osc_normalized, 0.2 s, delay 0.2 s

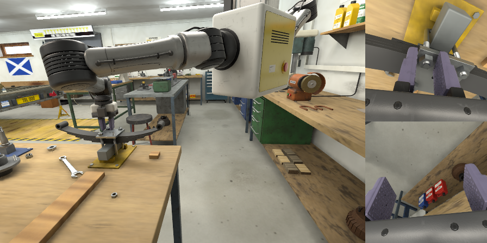R 275 -415 336, 0 0 -100, 0 -100 0, 94. L 437 426 129, 0 0 -100, -63 -77 0, 25. Base. Camera -347 710 383, 70 -65 -30, -69 -72 -4

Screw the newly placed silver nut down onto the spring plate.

[0.000, 0.000, 0.000, 0.000, 0.000, 0.000, -1.00, 0.000, 0.000, 0.000, -0.004, -0.005, 0.641, 0.47, 0.000, 0.000, 0.000]
